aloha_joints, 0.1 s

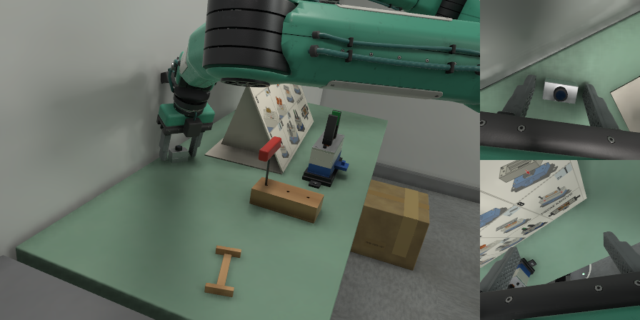R joints 95 27 -83 83 -86 100 -124, 658 -125 1029, 0 0 -100, 0 -100 0, 110. L joints 93 49 -111 87 85 -56 25, 696 330 819, 27 -7 -96, -27 -96 0, 62. Torso joints 581. Camera 27 927 1217, 58 -71 -41, -74 -67 12
[1.615, 0.857, -1.946, 1.522, 1.488, -0.971, 0.437, 0.56, 1.664, 0.479, -1.454, 1.443, -1.508, 1.739, -2.168, 1.00, 0.581]

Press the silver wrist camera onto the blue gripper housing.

[1.614, 0.856, -1.945, 1.522, 1.489, -0.972, 0.437, 0.22, 1.664, 0.479, -1.454, 1.443, -1.507, 1.739, -2.168, 1.00, 0.581]
